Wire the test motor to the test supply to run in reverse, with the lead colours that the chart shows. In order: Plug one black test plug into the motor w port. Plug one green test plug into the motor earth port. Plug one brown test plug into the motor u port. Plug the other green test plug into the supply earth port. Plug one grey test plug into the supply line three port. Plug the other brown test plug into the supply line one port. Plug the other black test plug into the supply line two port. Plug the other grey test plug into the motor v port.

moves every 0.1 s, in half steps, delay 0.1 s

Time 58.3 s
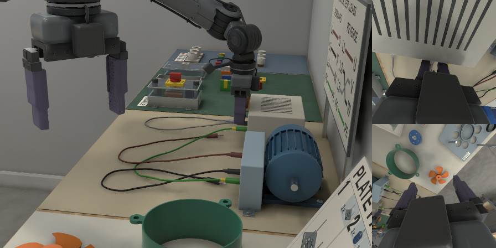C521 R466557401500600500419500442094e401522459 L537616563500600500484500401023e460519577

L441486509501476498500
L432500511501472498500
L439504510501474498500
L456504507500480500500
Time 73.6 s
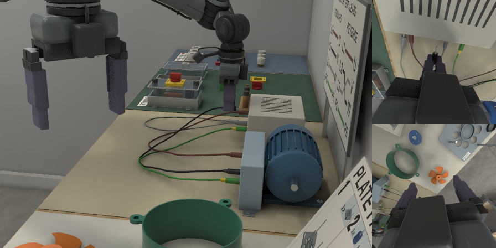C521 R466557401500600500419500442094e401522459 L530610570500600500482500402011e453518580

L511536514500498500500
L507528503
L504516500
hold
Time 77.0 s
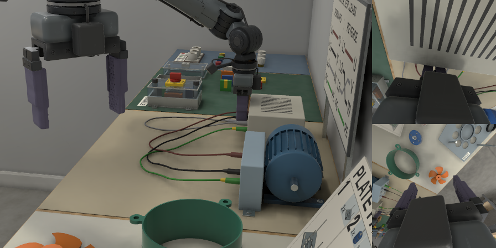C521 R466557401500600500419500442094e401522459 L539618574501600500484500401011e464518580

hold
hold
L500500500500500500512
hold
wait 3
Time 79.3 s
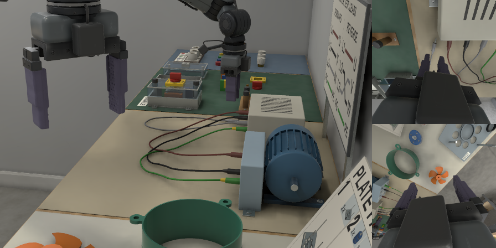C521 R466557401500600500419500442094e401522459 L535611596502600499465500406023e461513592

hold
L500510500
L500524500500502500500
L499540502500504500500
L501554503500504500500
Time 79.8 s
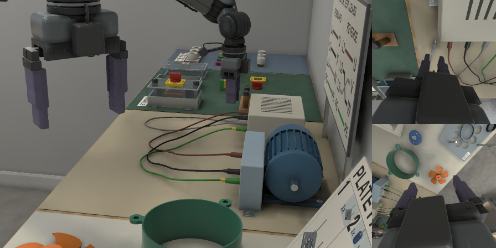C521 R466557401500600500419500442094e401522459 L535613596502600499465500406023e462513592

L500558500
L502552501500502500500
L500540500
L500526500
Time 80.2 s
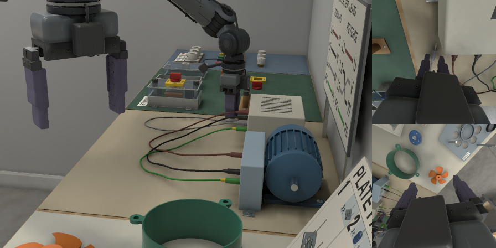C521 R466557401500600500419500442094e401522459 L535626596502600499463500407023e468514591

L500512500
hold
hold
L498500499500500500477
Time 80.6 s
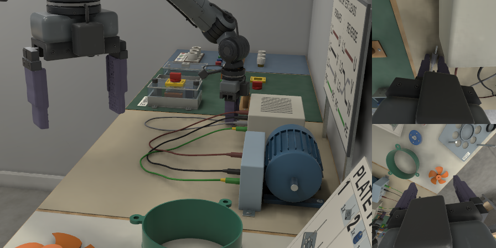C521 R466557401500600500419500442094e401522459 L535629596502600499462500407023e471514590

hold
L500500500
hold
hold
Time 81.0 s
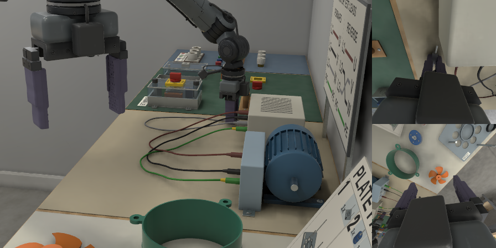C521 R466557401500600500419500442094e401522459 L535629596502600499462500407011e471514590

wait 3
L500488500
L500474500
L500454500
L500434496
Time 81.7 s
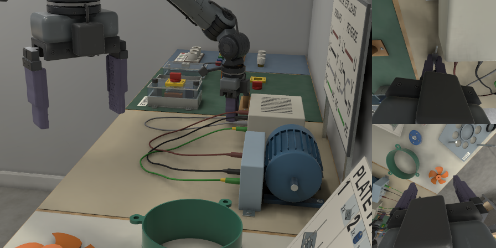C521 R466557401500600500419500442094e401522459 L535627596502600499462500407011e469514590

L493428475
L489434449500496500500
L485460424499494502500
L484484408499494502500
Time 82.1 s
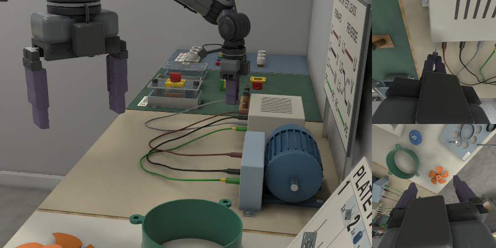C521 R466557401500600500419500442094e401522459 L534612590502600500464500407011e459514590

L483498399500494500500
L483502399500494500500
L483500401499494502500
L483500401500492500500
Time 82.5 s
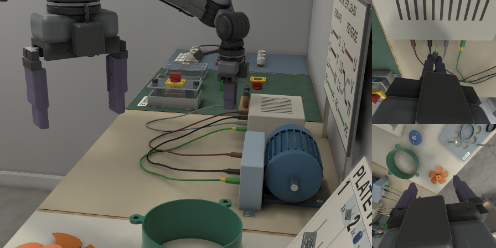C521 R466557401500600500419500442094e401522459 L530610569501600500468500405011e454517582

L483500401500492500500
L483500401500494500500
L484500401500494500500
L484500403499494502500
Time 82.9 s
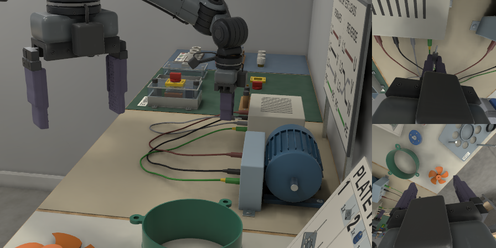C521 R466557401500600500419500442094e401522459 L526610547501600500473500404011e451518576

L483500401499494502500
L483500401500492500500
L482500402500492500500
L483500405500494500500
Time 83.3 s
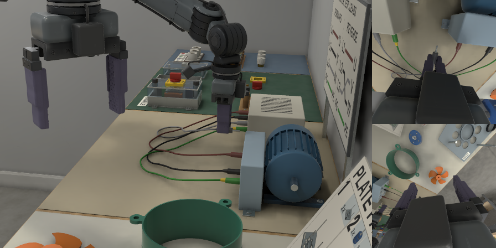C521 R466557401500600500419500442094e401522459 L523610525500600500478500402011e454520571

L486502408500494500500
L488508418500494500500
L494522443
L503534469
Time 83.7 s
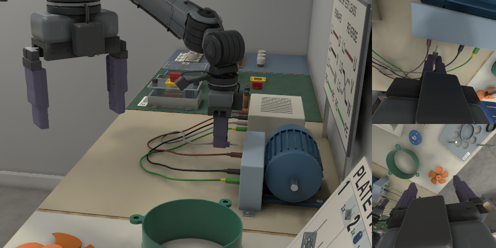C521 R466557401500600500419500442094e401522459 L520610505500600500483500401011e461522565

L507534488
L506528496
L503516499
hold
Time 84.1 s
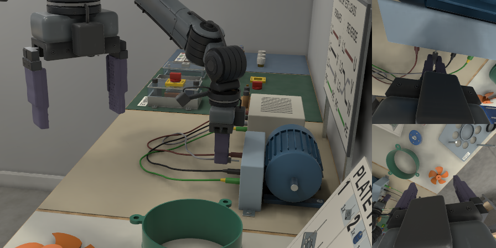C521 R466557401500600500419500442094e401522459 L520617501500600500484500401011e465523560

L500500500500498500500
hold
L502500501
L507500499
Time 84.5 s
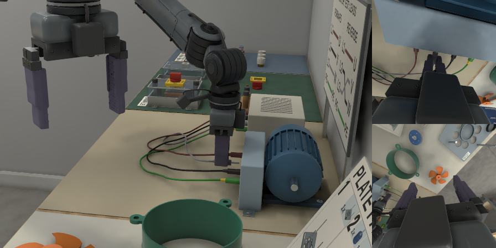C521 R466557401500600500419500442094e401522459 L521618501500600500484500401011e466523560

L510500498
L514498498
L517498496
L519498495
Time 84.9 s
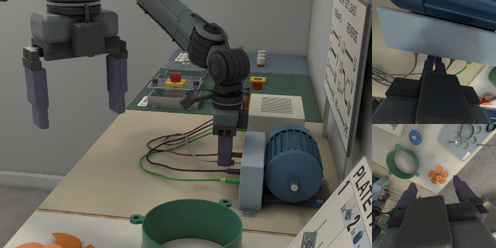C521 R466557401500600500419500442094e401522459 L523618500500600500484500401011e467523559

L521498496
L526498496
L528496495499500497500
L531494494498500495500
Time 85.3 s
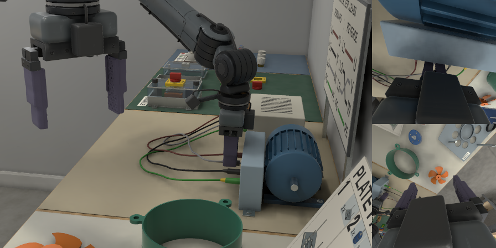C521 R466557401500600500419500442094e401522459 L525618500499600500484500401011e469523557

L538492493497498492500
L544488493498498490500
L547486492
L544486493498498490500
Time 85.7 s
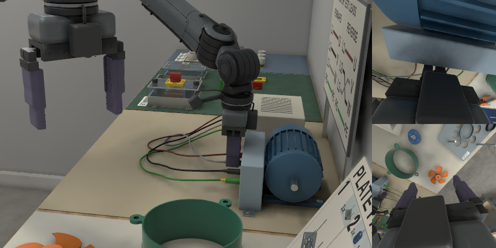C521 R465557401500600500419499442094e401522459 L527618500499600500484500401011e470523556

L542486494
L526492496497498492500
L512496499498498495500
L502500501499500497500
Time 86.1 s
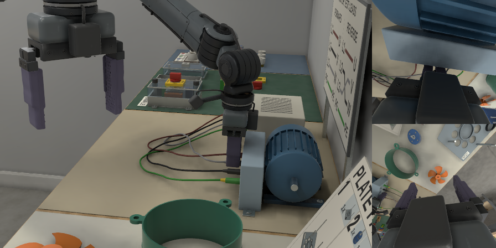C521 R465557401499600500419499442094e401522459 L527618500499600501484500401011e470523556

L496502500
L495502502
L495502502500500500500
hold
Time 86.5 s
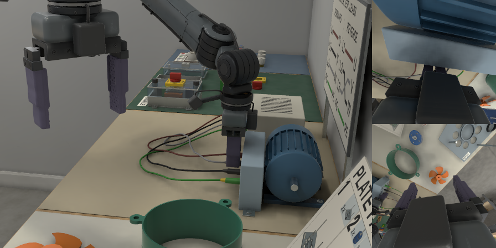C521 R466557401500600500419500442094e401522459 L527618499500600500484500401011e469523557

hold
L495502502499500502512
hold
L495502502502500501500
hold
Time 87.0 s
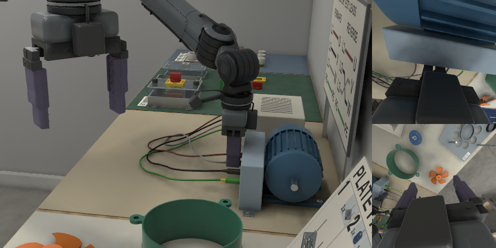C521 R466557401500600500419500442094e401522459 L527618499500600499484499401011e469523557

hold
L500500500
L500494500
L498480499
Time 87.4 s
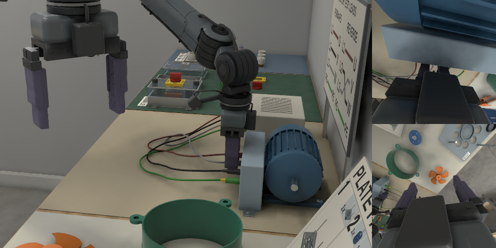C521 R466557401500600500419500442094e401522459 L526619500500600500484500401023e469523557

L497460501
L494438508
L481430524500500500537
L459436548
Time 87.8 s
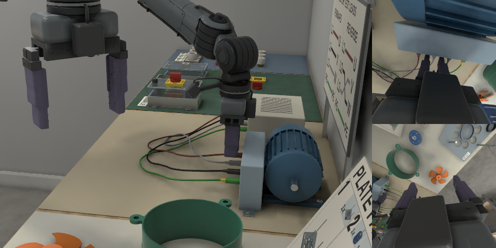C521 R466557401500600500419500442094e401522459 L526610500500600500484500401023e465523559

L444448567
L438460576
L439468574
L444472567
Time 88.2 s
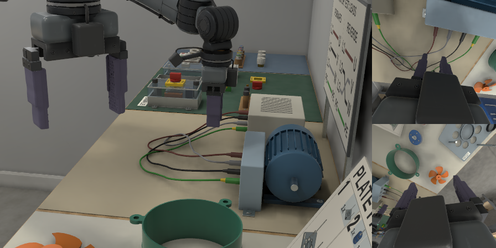C521 R466557401500600500419500442094e401522459 L515597513500600500484500401041e449520570

L455478552
L469486535
L483492519
L494498508
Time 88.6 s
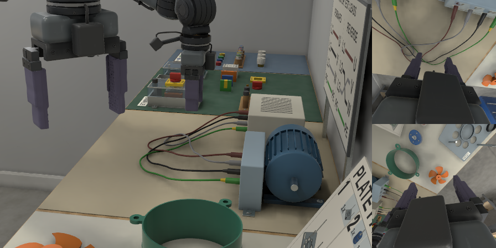C521 R466557401500600500419500442094e401522459 L505592525500600500484500401060e436514578

L499500502
hold
hold
hold
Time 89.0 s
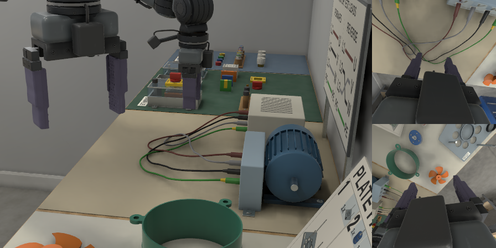C521 R466557401500600500419500442094e401522459 L504592526500600500484500401060e435513578

hold
hold
hold
hold
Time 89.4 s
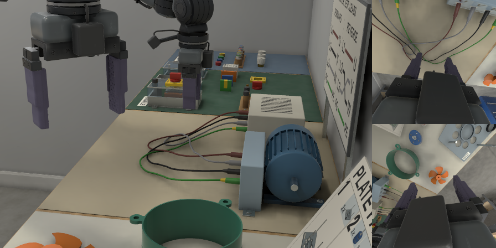C521 R466557401500600500419500442094e401522459 L504592526500600500484500401060e435513578

hold
hold
hold
hold
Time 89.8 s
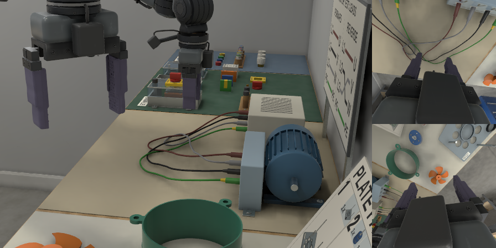C521 R466557401500600500419500442094e401522459 L504592526500600500484500401060e435513578

done
